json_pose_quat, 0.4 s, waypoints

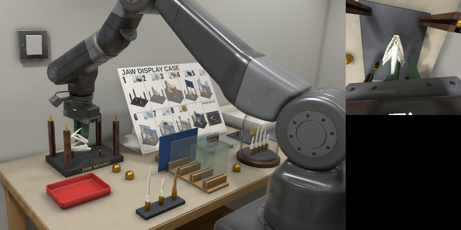R 744 90 59, 6 0 -100, 97 24 6, 16. Base. Camera -178 545 436, 72 -64 -27, -66 -75 4
{"arm": {"position": [0.744, 0.090, 0.059], "rotation": [0.025, 0.615, 0.788, 0.020], "gripper": 0.016}, "base": [0.000, 0.000, 0.000]}

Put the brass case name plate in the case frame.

{"arm": {"position": [0.738, 0.084, 0.132], "rotation": [0.029, 0.615, 0.788, 0.025]}}
